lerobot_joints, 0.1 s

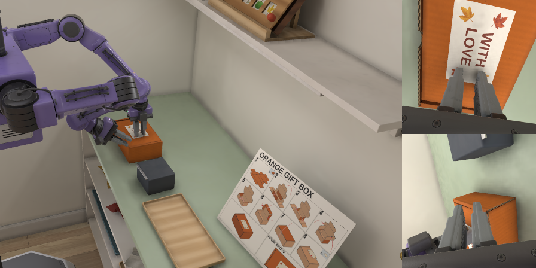R joints 95 5 49 114 -110 -111 81, 463 -41 927, 81 -20 -56, -56 4 -83, 14. L joints 112 -14 17 70 -3 -49 -50, 558 39 896, 2 -1 -100, 100 -6 2, 20. Torso joints 834. Base. Camera -108 -1369 1874, 49 70 -53, 85 -52 9
{"right_j1.pos": 95.4, "right_j2.pos": 5.2, "right_j3.pos": 49.2, "right_j4.pos": 113.7, "right_j5.pos": -109.7, "right_j6.pos": -111.1, "right_j7.pos": 80.9, "right_grip.pos": 15, "left_j1.pos": 112.2, "left_j2.pos": -14.5, "left_j3.pos": 17.4, "left_j4.pos": 69.8, "left_j5.pos": -2.8, "left_j6.pos": -48.8, "left_j7.pos": -49.5, "left_grip.pos": 21, "t1.pos": 834.5, "forward.pos": 0.0, "left.pos": 0.0, "turn_left.pos": 0.0}

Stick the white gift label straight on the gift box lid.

{"right_j1.pos": 95.3, "right_j2.pos": 5.1, "right_j3.pos": 49.2, "right_j4.pos": 113.3, "right_j5.pos": -109.9, "right_j6.pos": -110.7, "right_j7.pos": 80.5, "right_grip.pos": 15, "left_j1.pos": 109.4, "left_j2.pos": -14.2, "left_j3.pos": 18.2, "left_j4.pos": 67.2, "left_j5.pos": -5.7, "left_j6.pos": -49.9, "left_j7.pos": -47.3, "left_grip.pos": 21, "t1.pos": 834.5, "forward.pos": -0.1, "left.pos": 0.0, "turn_left.pos": 0.0}
